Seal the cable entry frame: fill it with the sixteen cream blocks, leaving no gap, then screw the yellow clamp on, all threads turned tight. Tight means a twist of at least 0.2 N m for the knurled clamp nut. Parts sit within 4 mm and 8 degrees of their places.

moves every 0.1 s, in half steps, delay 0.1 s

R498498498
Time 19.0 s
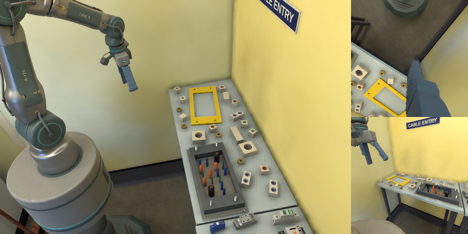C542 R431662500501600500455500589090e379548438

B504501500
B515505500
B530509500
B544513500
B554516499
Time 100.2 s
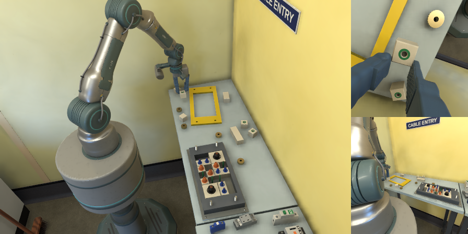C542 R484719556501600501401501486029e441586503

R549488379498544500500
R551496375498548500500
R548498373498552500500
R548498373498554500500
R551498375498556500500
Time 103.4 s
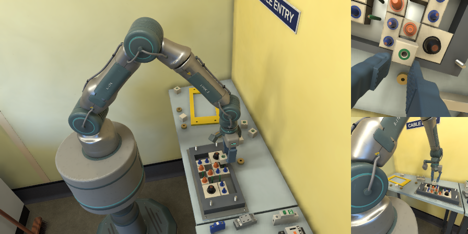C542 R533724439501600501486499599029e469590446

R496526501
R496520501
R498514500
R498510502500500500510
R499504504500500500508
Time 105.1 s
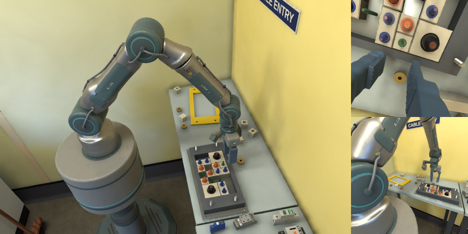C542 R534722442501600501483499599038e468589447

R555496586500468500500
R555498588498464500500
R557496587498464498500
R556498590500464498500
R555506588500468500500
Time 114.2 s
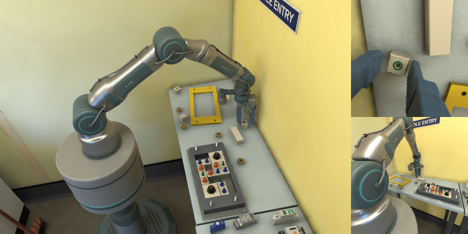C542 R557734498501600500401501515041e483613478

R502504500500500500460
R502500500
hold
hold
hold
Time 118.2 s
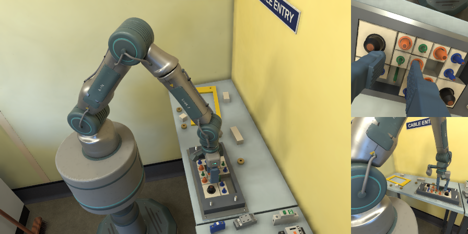C542 R514725421501600501486499599038e460584436

hold
R494482515500494500500
R490470535500488500504
R483472571500478500500
R474484600500470500500
R471494621500460500500
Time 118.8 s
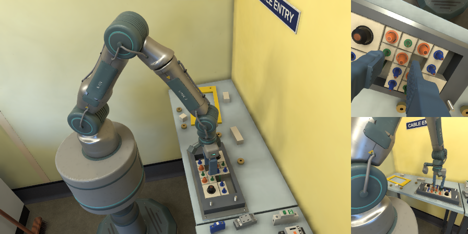C542 R511721434501600501472500596042e456580443

R470496627500454500500
R468498629500450500500
R468498629500446500500
R468498631502444502500
R468496631502442502500
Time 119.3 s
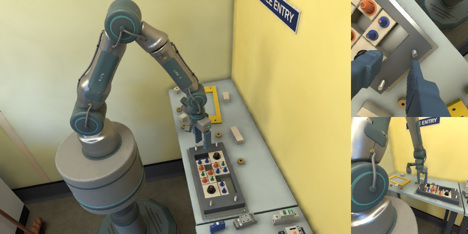C542 R503721467501600499433501575042e452577460

R470498631502440500500
R470498631502438500500
R470498631502436502500
R470498631502438502500
R470498629502438500500
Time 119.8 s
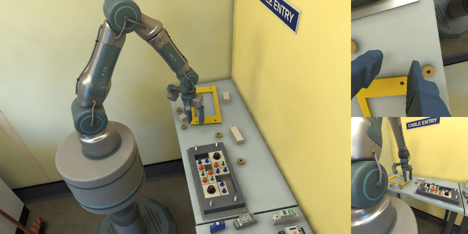C542 R496721497500600499406501534042e449577474

R470498629502438500500
R470498631502440502500
R470500631502442502500
R472500631502444500500
R472498631502446500500
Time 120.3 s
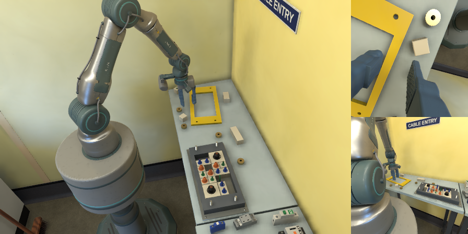C542 R488721533501600499403501477042e444582495

R472498631504450501500
R472500629504454501500
R473506622502460500500
R474514612502466500500
R481526585502480500500
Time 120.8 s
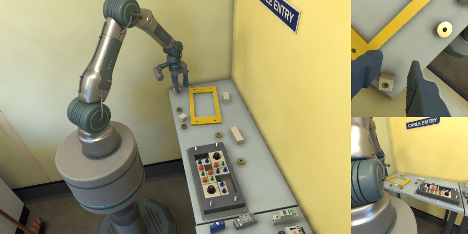C542 R480722566501600499418500442042e440591511

R489534554
R495524523
R499508506
hold
hold
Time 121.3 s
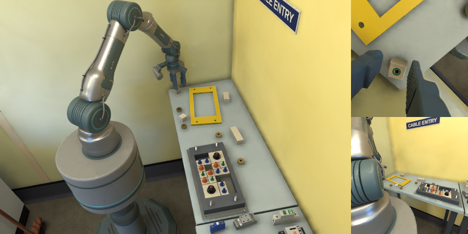C542 R479727573501600500420501440042e440596517

R500498498
hold
R499498496
R501498494
hold
hold
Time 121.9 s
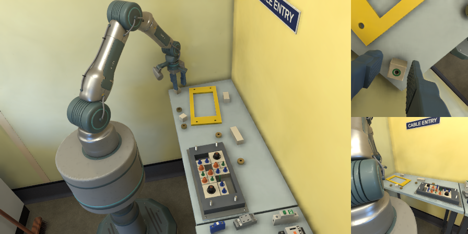C542 R479728573501600500420501440042e441596517

hold
R498516498
R498536496
R499540496
R500526498
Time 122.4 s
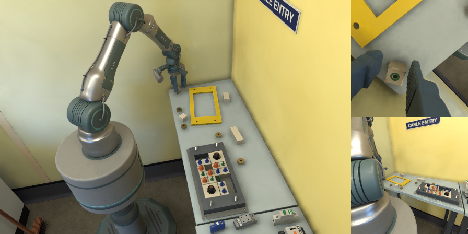C542 R479733573501600500420501440042e442598518

R502512500
R502506500
hold
hold
R500496498500500500460
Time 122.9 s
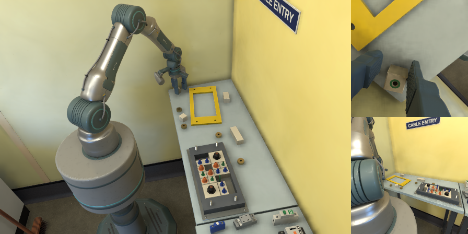C542 R480736573501600500420501440042e443601520

hold
hold
hold
R499492496
R499472496
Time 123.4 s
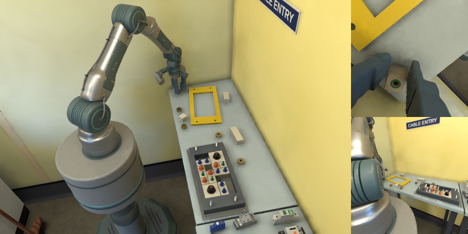C542 R480736573501600500420501440029e443601520

R499446496
R502420484500502500500
R507408463500504500500
R515428432500506502500
R522462402500508502500
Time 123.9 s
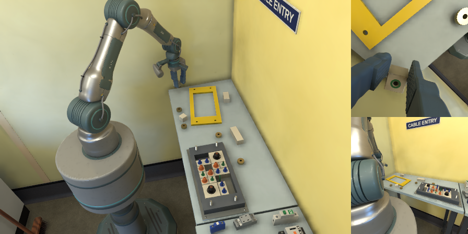C542 R481718566501600501419501442029e440589510

R526488388500510500500
R526494384498510500500
R524496384498510500500
R526496384498510500500
R526496384498510500500
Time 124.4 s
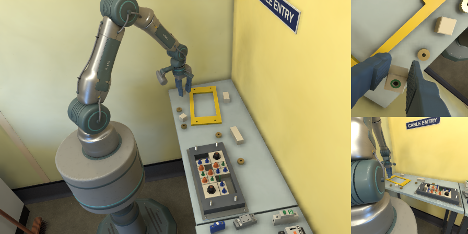C542 R488717537500600501414501449029e442581494

R526498384498512500500
R524498384498512500500
R526498384498512498500
R526498384498512498500
R526498386498512500500
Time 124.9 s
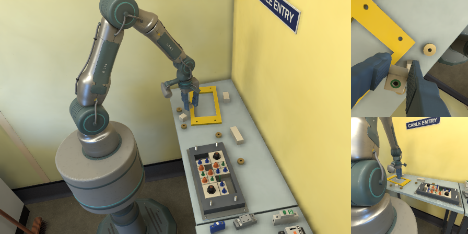C542 R496717508500600501409500458029e445577480

R526498386498512500500
R526498386498512500500
R526498386498512500500
R526498386498512500500
R526498386498512498500
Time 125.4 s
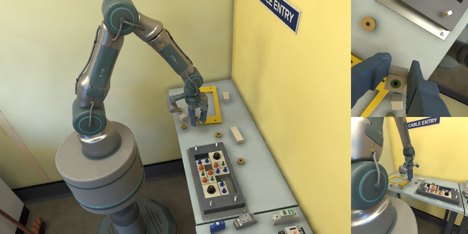C542 R503717479499600501405499468029e449576465

R526498386498512498500
R526496386498512500500
R528498386496512501500
R528498386496510501500
R526498388498510498500
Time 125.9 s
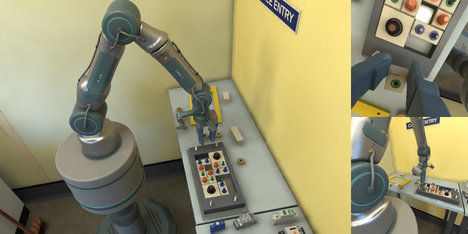C542 R510717449499600500402499478029e453577451

R526498388498510498500
R526498388498508498500
R526500388498508500500
R525502392498506500500
R521508411498504500500
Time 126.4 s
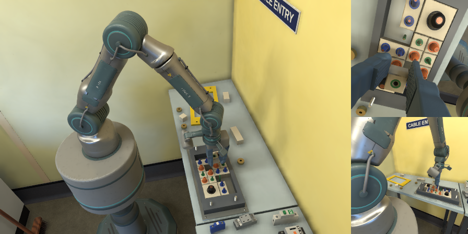C542 R516717421499600501401499485029e457582437

R516512433
R510508465
R502502488
hold
hold
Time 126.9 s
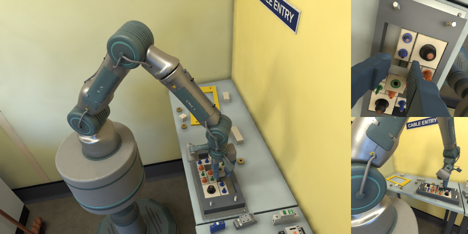C542 R519719411499600500401499486029e459585432

hold
hold
R496496502
hold
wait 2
R498516502
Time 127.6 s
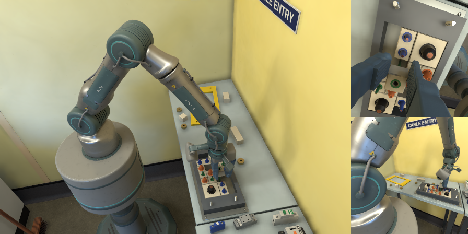C542 R519719412499600500401499486029e459584433

R498534500
R498540500
R500532500
R498524502
R496520502
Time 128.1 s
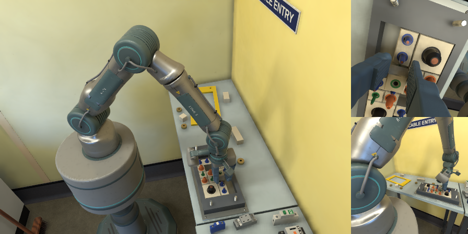C542 R519727412499600500401499486029e464589431

R496514501
R498510500500500500510
R496504501500500500508
R494500501
hold
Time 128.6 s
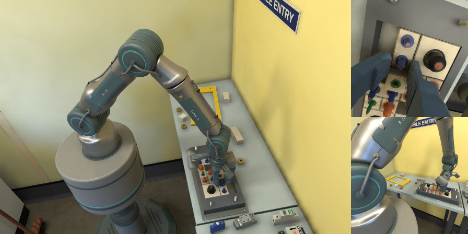C542 R519731412499600500401499486035e466590430

hold
hold
hold
hold
R498472500
R498450502
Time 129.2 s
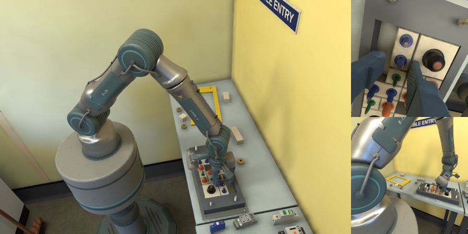C542 R519730412499600500401499486037e465590431

R504446514
R512462531500500500504
R529478555500498500500
R542488575500496498500
R548496591500496498500
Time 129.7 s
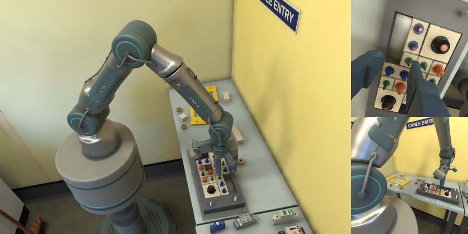C542 R524721422499600499401499485041e463586438

R548496595500496498500
R548498595502494500500
R550496592502494498500
R550498592502496498500
R550498592502496498500
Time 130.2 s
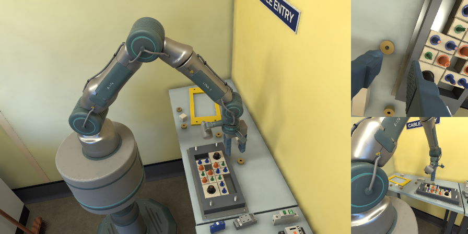C542 R537721446500600499402500481041e469590450

R546506591502496498500
R543516585502496498500
R532528564
R521532542
R508522519
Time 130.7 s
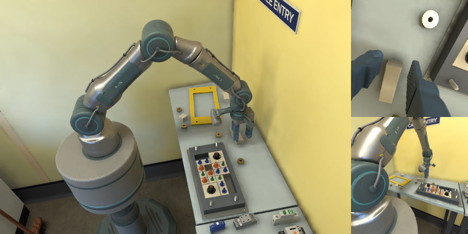C542 R547726465500600500402500478041e476598459

hold
hold
R496496501500498500500
hold
hold
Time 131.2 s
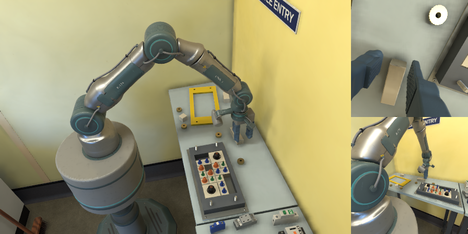C542 R548727465500600500403500477041e477599460

R498516500
R498534500
R496540501
R498526500
R500512502
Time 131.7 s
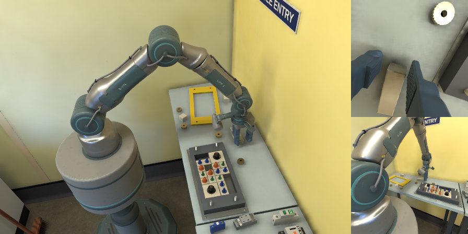C542 R548734465500600500403500477041e480603460

R502504502
R502500502
hold
hold
R498496500500500498460
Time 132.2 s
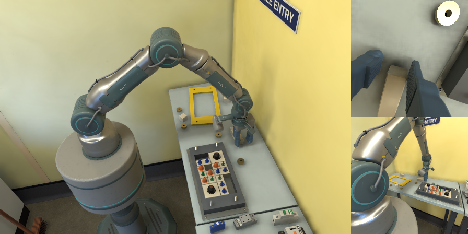C542 R549735465500600500403500477041e481604460

hold
R498498502500500500500
hold
R498494502
R496472501
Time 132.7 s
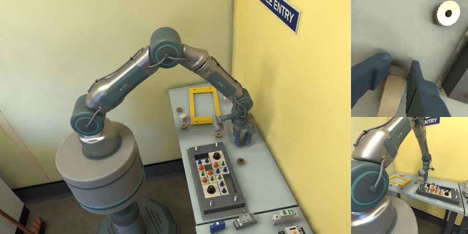C542 R549735466501600500403500477029e481604460

R496444499
R492416485
R487408463500502500500
R477430430500504502500
R470462405500504502500
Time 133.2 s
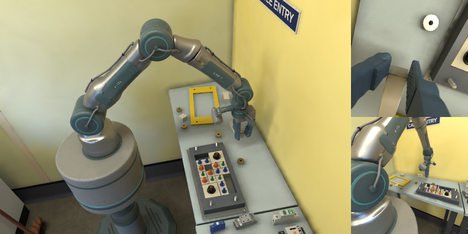C542 R546718458501600500402501479029e472593456

R466488389500504502500
R463496386498506500500
R464498388498506500500
R462496388498504500500
R464496388498504502500
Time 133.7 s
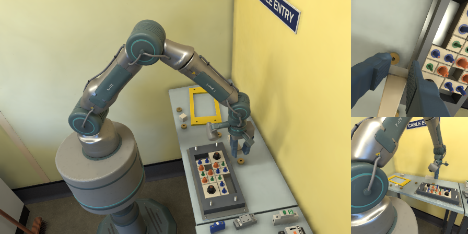C542 R538717429500600500402500483029e468590441

R464496388498504502500
R466498389498504500500
R466502393498504500500
R471506411
R478510434
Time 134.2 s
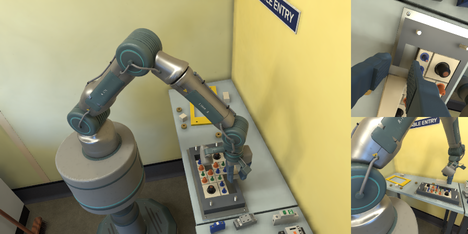C542 R530718401499600500401499486029e464590428

R486508466
hold
hold
hold
R498516500
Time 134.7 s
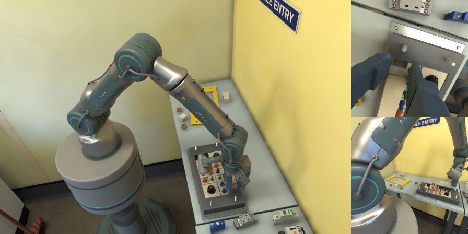C542 R529719397499600499401499486029e464591425

R500534500502500498500
R500540500
R498532500
R496526502
R496520502
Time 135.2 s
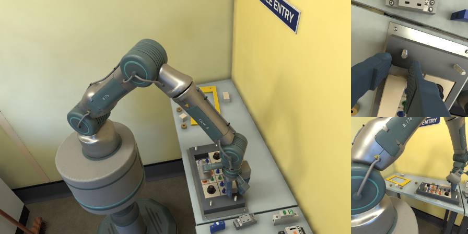C542 R529728397500600500401500486029e468596423

R498514502
R498508500500500498510
R498504500500500498508
hold
hold
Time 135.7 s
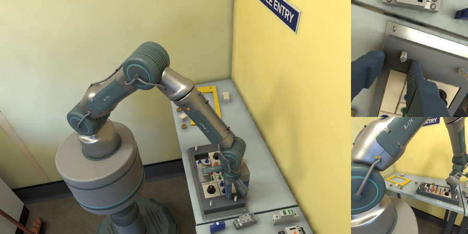C542 R529731397501600500401501486037e469597423

hold
R494496501
hold
R494496501
hold
hold
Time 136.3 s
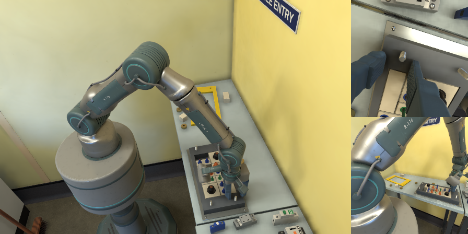C542 R529731397501600500401501486037e469597423

hold
R498472500
R499450504
R500446518
R501462538500500502504
R505478568500502502500
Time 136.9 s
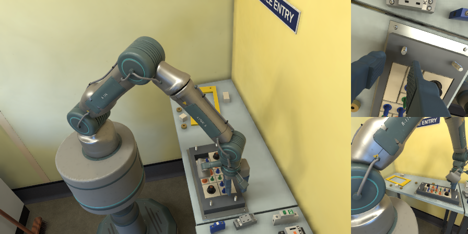C542 R529723399501600500401501486037e465592426

R506488594500504500500
R508494610
R508496614500504500500
R508498612
R508498612502504500500
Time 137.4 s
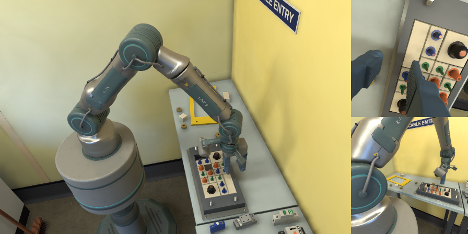C542 R531721424500600499401500489041e466589440

R508498612502504500500
R508496614502504500500
R508498614502504500500
R508496614502504500500
R508498612502504500500
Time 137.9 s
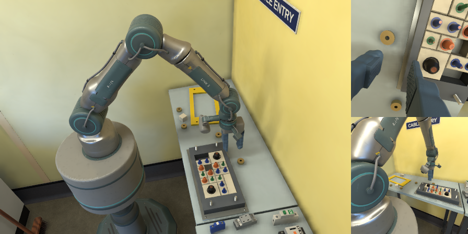C542 R534721453500600499400500492041e467589455

R508498612502504498500
R508498612502506498500
R510496614
R510496614502504500500
R510498614500504500500
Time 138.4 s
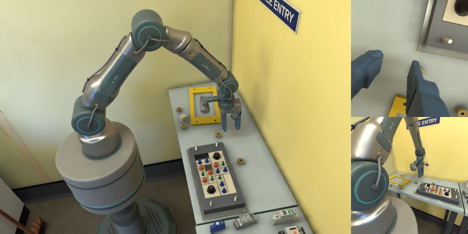C542 R536721482501600500400501496041e469592470

R508498612500504500500
R508498612502504500500
R510498612502504500500
R510498612502504500500
R508498614502504500500
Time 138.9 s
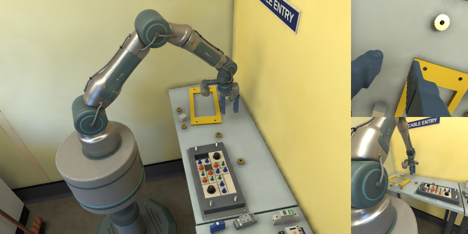C542 R539721511500600499400500500041e470598485

R508498612
R510504610502502498500
R509514602502504498500
R506528578
R502534550
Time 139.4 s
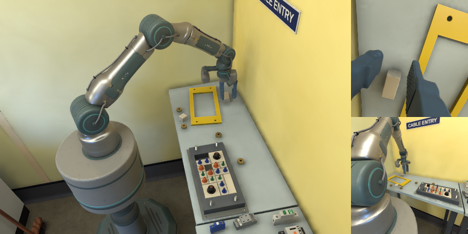C542 R541722537501600500400501503041e471607496

R501524522
hold
hold
hold
hold
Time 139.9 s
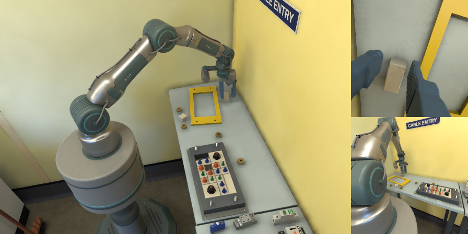C542 R542727544501600500400501504041e473612501

hold
hold
R499498496
hold
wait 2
R498518498
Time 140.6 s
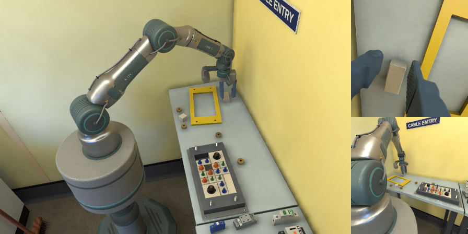C542 R542727544501600500400501504041e473613500

R498536498
R498540498
R500526498
R502512498
R504506498500500500460
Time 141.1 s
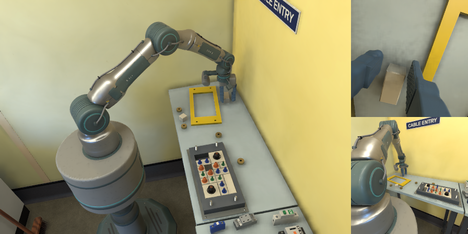C542 R542735544501600500400501504041e475617502

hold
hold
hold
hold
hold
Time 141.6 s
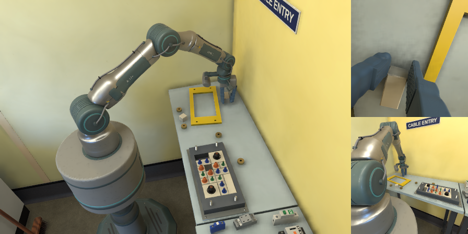C542 R543736543501600500400501504029e475618502

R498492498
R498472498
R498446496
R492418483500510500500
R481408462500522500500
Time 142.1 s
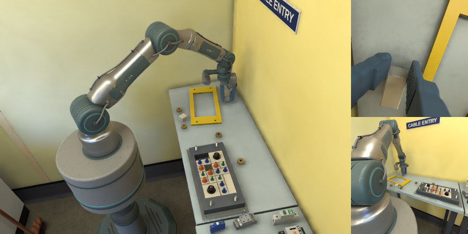C542 R543729543501600500400501504030e473611500

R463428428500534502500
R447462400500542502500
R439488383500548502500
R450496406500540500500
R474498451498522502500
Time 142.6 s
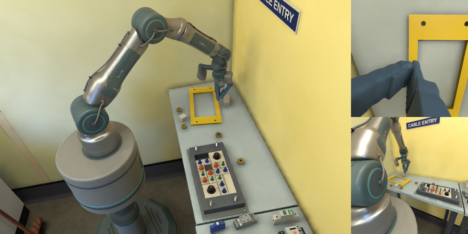C542 R533717524501600501406500533000e465595489

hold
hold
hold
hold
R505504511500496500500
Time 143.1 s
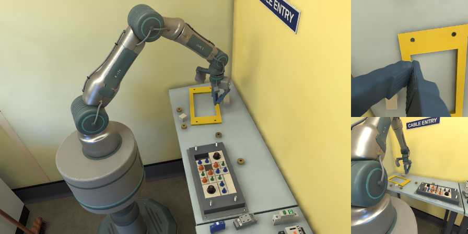C542 R530717518500600500409500542000e464593486

R514514529500492500540
R522524544500482500540
R525528551500476498540
R527530553502472498528
R527528553502472498500
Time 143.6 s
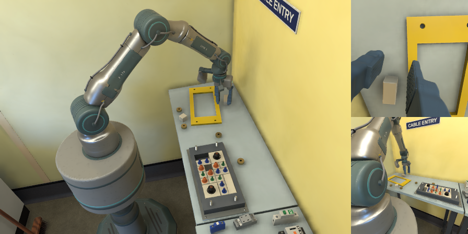C542 R536723529500600500404500527042e469602492

R524522547502478498500
R519516538500486498500
R511508521500492500500
hold
hold
